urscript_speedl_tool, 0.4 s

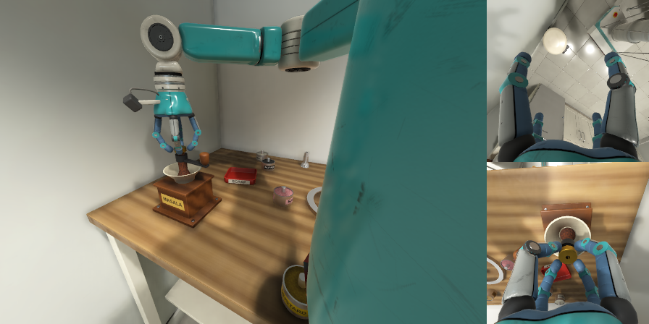R -157 119 385, 0 100 1, -27 -1 96, 30, tips 0 -21 122, 22 0 123, 0 22 123, -23 0 123. L -461 -34 -380, 0 100 0, 51 0 86, 126, tips 0 73 123, 73 0 123, 0 -73 123, -73 0 123. Base. Head -59 22. Camera 1156, 0 38 92, 100 0 0

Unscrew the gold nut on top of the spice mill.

speedl(in_tool([-0.001, 0.001, 0.001, -0.01, 0.01, 2.07]), a=5) # right
rq_move(188) # right
set_thumb([0.000, -0.005, 0.003]) # right
set_index([0.003, 0.000, 0.000]) # right
set_middle([0.000, 0.003, 0.000]) # right
set_ring([-0.003, 0.000, 0.000]) # right
speedl(in_tool([0.000, 0.000, 0.000, 0.00, 0.00, 0.00]), a=5) # left
rq_move(0) # left
set_thumb([0.000, 0.000, 0.000]) # left
set_index([0.000, 0.000, 0.000]) # left
set_middle([0.000, 0.000, 0.000]) # left
set_ring([0.000, 0.000, 0.000]) # left
set_base([0.000, 0.000, 0.000])
set_head([0.00, 0.00])
